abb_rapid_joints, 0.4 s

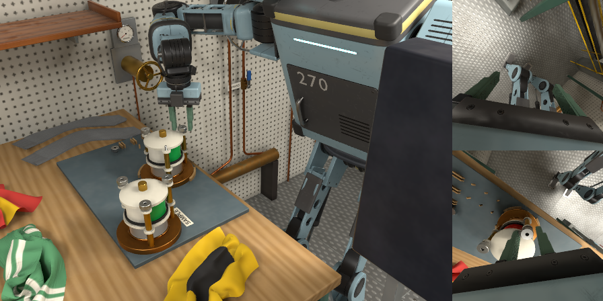R joints 102 74 -87 135 84 -88 -159, 341 -311 949, 0 0 -100, -65 76 0, 34. L joints -25 8 3 136 -156 84 -155, 153 222 708, 8 -29 -95, 37 -88 30, 110. Torso joints 451. Base. Camera 976 542 1487, -59 -63 -51, -72 69 -3
T_ROB_R: MoveAbsJ [102.4,74.3,-86.7,135.3,84.4,-88.1,-159.3], vmax, fine, tool0;
T_ROB_R: g_MoveTo 33.7;
T_ROB_L: MoveAbsJ [-25.4,7.8,2.7,136.1,-155.9,83.5,-154.7], vmax, fine, tool0;
T_ROB_L: g_MoveTo 110.0;
Set_torso [450.6];
Set_base [0.0,0.0,0.0];

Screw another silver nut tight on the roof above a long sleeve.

T_ROB_R: MoveAbsJ [100.3,74.2,-84.4,135.2,84.2,-88.8,-124.3], vmax, fine, tool0;
T_ROB_R: g_MoveTo 19.7;
Set_base [-0.2,-0.1,0.0];
